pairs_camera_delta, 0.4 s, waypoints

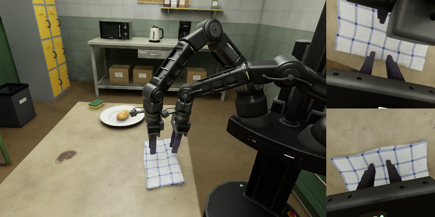R -47 176 870, -4 89 45, -17 -45 88, 30. L 47 173 880, -18 89 42, -16 -45 88, 30. Camera 618, 4 -89 -44

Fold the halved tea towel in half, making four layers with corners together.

R: position x=-4 y=+51 z=+26 rotation rx=-0.2 ry=+1.3 rz=+0.5 | L: position x=-3 y=+49 z=+29 rotation rx=+0.0 ry=+1.0 rz=+1.0
